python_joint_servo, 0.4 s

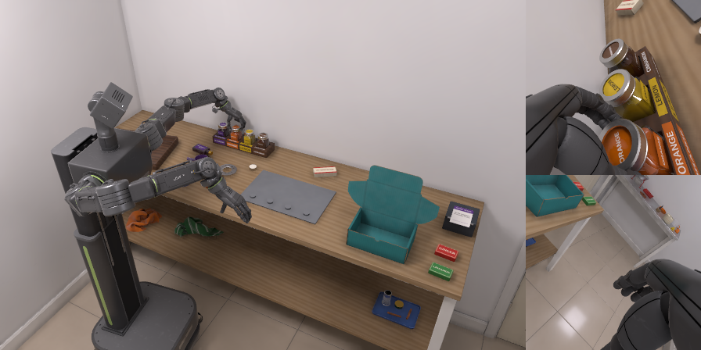R joints 124 26 -112 95 85 -67 71, 576 -65 311, 0 0 -100, 100 0 0, 81, tips 13 -10 103, 18 89 104, 3 90 105, -11 90 102, -24 88 86. L joints 110 105 -117 38 127 -63 -66, 209 795 108, 0 -1 -100, -98 -19 0, 51, tips 13 -6 105, 21 -69 105, 6 -70 105, -9 -36 47, -18 -35 43. Torso joints 751. Base. Camera 1091 -1155 1348, -29 76 -59, 94 34 -2
right.servo_j([2.167, 0.458, -1.960, 1.665, 1.482, -1.167, 1.235])
right.gripper.move(0.081)
right.move_thumb(0.013, -0.010, 0.103)
right.move_index(0.018, 0.089, 0.104)
right.move_middle(0.003, 0.090, 0.105)
right.move_ring(-0.011, 0.090, 0.102)
right.move_little(-0.024, 0.088, 0.086)
left.servo_j([1.916, 1.841, -2.035, 0.663, 2.211, -1.102, -1.157])
left.gripper.move(0.051)
left.move_thumb(0.013, -0.006, 0.105)
left.move_index(0.021, -0.069, 0.105)
left.move_middle(0.006, -0.070, 0.105)
left.move_ring(-0.009, -0.036, 0.047)
left.move_little(-0.018, -0.035, 0.043)
torso.move(0.751)
base.move(0.000, 0.000, 0.000)

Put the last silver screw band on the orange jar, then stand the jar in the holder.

right.servo_j([2.165, 0.457, -1.960, 1.662, 1.482, -1.166, 1.232])
left.servo_j([1.321, 1.997, -1.749, 1.239, 1.631, -0.594, 0.288])
left.gripper.move(0.060)
left.move_thumb(0.013, -0.003, 0.105)
left.move_index(0.020, -0.077, 0.105)
left.move_middle(0.006, -0.076, 0.105)
left.move_ring(-0.009, -0.034, 0.052)
left.move_little(-0.017, -0.033, 0.047)
